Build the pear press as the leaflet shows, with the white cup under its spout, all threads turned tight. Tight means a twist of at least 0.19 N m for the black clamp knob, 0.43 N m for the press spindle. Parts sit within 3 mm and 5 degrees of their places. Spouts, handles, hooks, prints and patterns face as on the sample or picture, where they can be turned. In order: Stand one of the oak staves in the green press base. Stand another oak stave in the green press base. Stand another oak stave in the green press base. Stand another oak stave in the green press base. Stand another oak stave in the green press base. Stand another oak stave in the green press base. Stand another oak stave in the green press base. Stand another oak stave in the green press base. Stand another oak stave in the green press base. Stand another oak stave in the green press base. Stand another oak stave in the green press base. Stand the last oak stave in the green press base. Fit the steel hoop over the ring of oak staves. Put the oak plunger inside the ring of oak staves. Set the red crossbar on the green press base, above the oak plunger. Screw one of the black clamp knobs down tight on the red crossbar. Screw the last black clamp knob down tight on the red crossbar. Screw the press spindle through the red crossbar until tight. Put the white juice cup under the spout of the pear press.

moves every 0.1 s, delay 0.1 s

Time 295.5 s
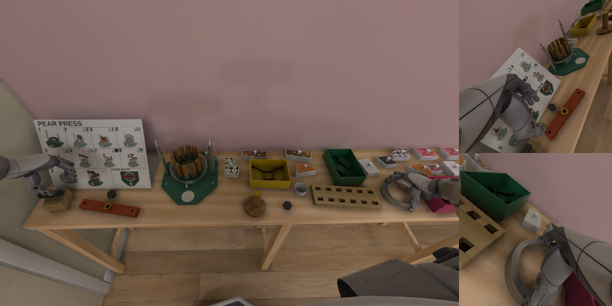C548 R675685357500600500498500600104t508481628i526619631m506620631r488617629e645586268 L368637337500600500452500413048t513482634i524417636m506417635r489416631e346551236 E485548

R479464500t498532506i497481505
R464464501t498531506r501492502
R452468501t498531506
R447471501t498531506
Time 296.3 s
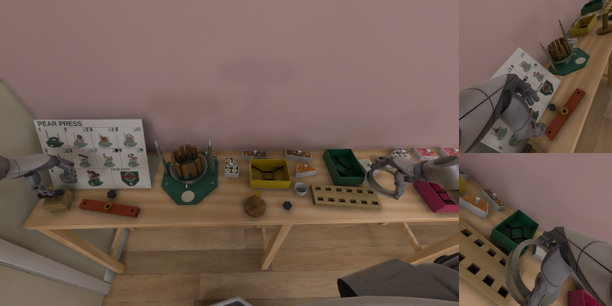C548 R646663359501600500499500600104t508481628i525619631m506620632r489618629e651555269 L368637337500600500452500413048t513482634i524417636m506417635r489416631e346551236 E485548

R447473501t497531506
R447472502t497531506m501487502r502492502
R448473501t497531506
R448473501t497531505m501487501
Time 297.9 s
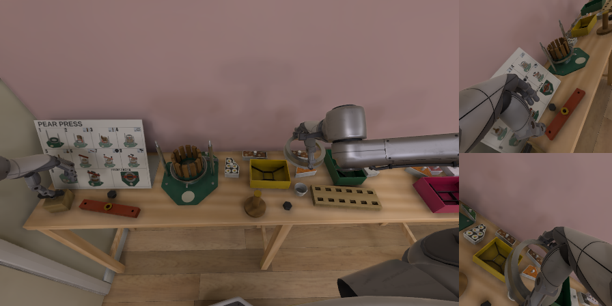C548 R556626365500600500499500600104t508480628i525619631m506620631r489617630e635560306 L368637337500600500452500413048t513482634i524417636m506417635r489416631e346551235 E485548

R442496508t496530506m501487502
R443498508t496530506e454529544
R443498508t496530505i496481504
R443498509t496530505
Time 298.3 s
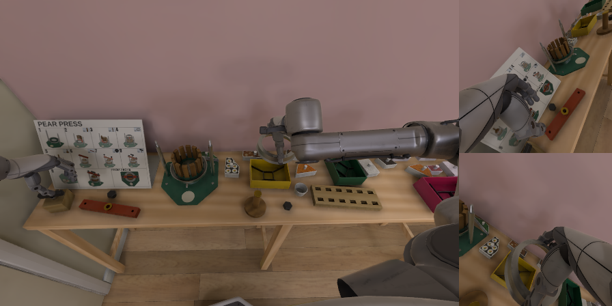C548 R535625368500600499499501600104t508480628i525619631m506620631r489617630e623571319 L368637336500600500452500413048t513482634i524417636m506417635r489416631e346551235 E485548

R443498508t496530505
R443499508t496529506r502491502
R443499508t496529505e443511527
R444499508t496529505e443506524
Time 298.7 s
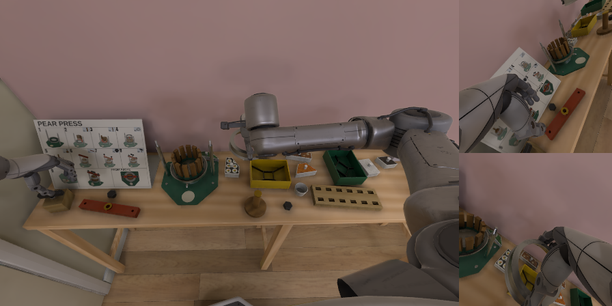C549 R512625372500600499498501600104t508481628i525618631m506620631r489617630e601579333 L368637336500600500452500413048t513482634i524417636m506417635r489416631e347551235 E485548

R444498508t496529506
R444498509t496529505i496481505
R444498509t496529505
R444499508t496529505e442499510
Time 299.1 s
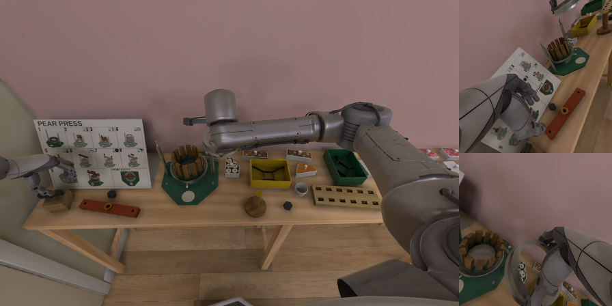C549 R488625376501600499499501600104t508480628i525618631m506620631r489617630e578582341 L368637336500600500452500413048t513482634i524417636m506417635r489416631e347551235 E485548

R445500508t496528505
R447501508t496528505
R454509507t495528505
R467522505t495528505
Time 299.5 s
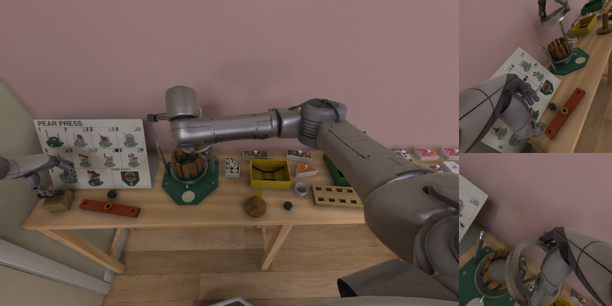C549 R465625380501600499499501600104t508481628i525619631m506620631r489617629e555581344 L368637336500600500452500413048t513482634i524417636m506417635r489416631e347550235 E485548

R482535503t495528505e478515492
R494543502t495528505e490519491
R501541500t495528505i496480505e496519492
R504530499t495528505
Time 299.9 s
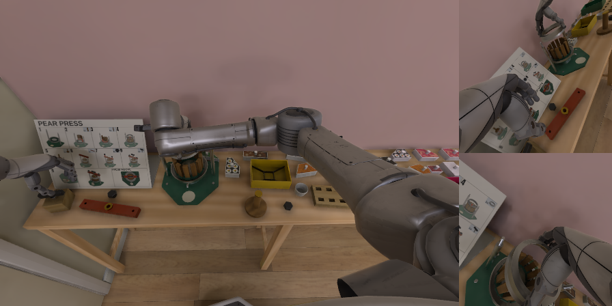C548 R455640381501600499498501600104t508481628i525619631m506620631r489617630e544589340 L369637336500600500452500412048t513482634i524417636m506417635r489416631e347551235 E485548

R503517499t495528505
R502507500t495528505
R502502499t495528505
Rt495527505
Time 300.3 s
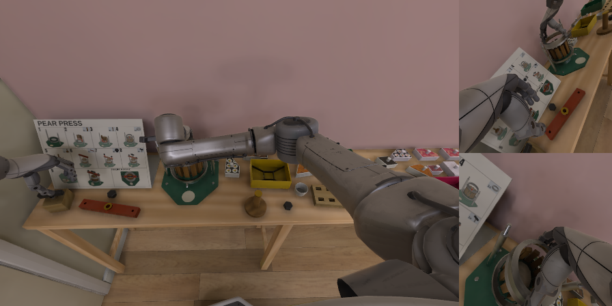C549 R455647381500600500498500600104t508481628i525619631m506620631r489617630e544591339 L369637336500600500452500413048t513482634i524417636m506417635r489416631e347550235 E485548

Rt495527505
Rt495527505r503490502
Rt495527505
Rt494527505
Rt494527505
R503499499t494527505
Rt494527505m501486502
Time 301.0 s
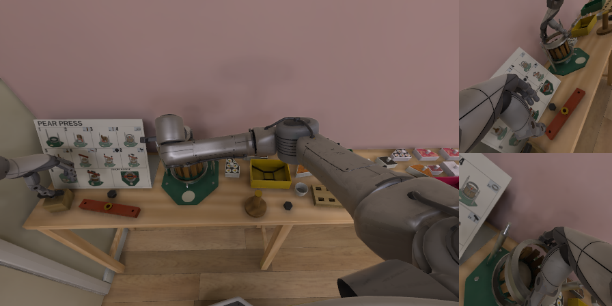C549 R455647381500600500498500600104t508480628i525619631m506620631r489617629e544591339 L369637336500600500452500413048t513482634i524417636m506417635r489416631e347550235 E485548

Rt494527505
Rt494527505
Rt494527505
Rt494527505
Rt494527505
Rt494527505
Rt494526505
Rt494526505
Rt494526505
Rt494526505
Rt494526505
R502500501500500499500t494526505
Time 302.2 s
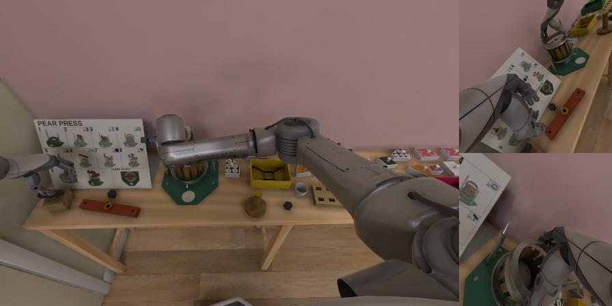C549 R455647381500600500498500600104t508480628i525618631m506619632r489617630e545591339 L369637336500600500452500413048t513482634i524417636m506417635r489416631e347550235 E485548

R502501503t494526505
R501502503500500498500t494526505
R501503502t494526505
R501503500t494526505
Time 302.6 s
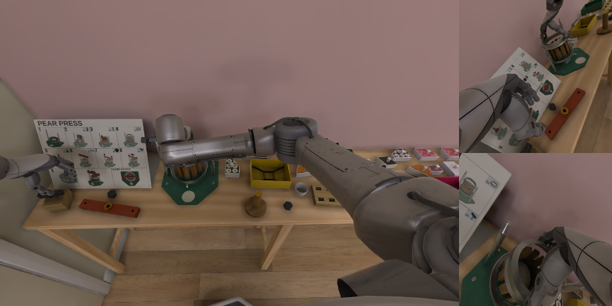C549 R455648383502600500498500600104t508480628i525618631m506619632r489617630e543591339 L369637336500600500452500413048t513482634i524417636m506417635r489416631e347550235 E485548

R501504499t494526505
R502504499t493526505
R502505499t493526505
R501505499t493526505
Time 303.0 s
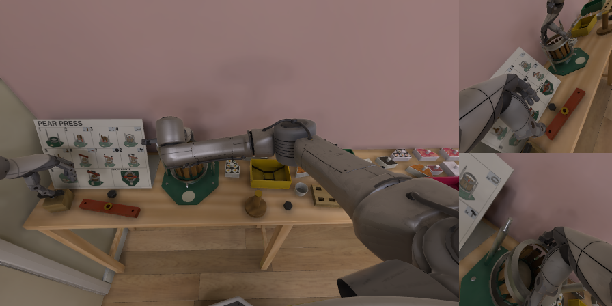C549 R456650383503600500498500600104t508480628i525618631m506619632r489617630e543592339 L369637336500600500452500413048t513482634i524417636m506417635r489416631e347550235 E485548

R501504499t493526505
R501504499t493526505
R501504499t493526505
R501504499t493526505
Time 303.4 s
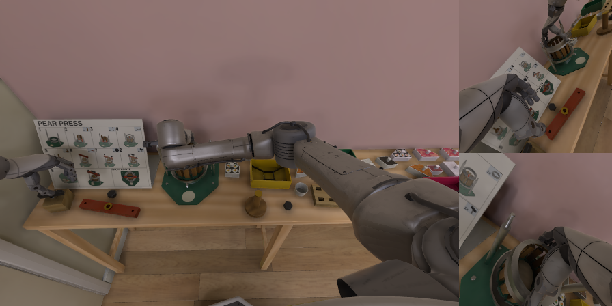C549 R456653383502600500498500600104t508480628i525618631m506619632r489617630e543593338 L369637336500600500452500413048t513482634i524417636m506417635r489416631e347550235 E485548

R502504499t493526505
R502505499t493525505
R502505499t493525505
R501504499t493525505
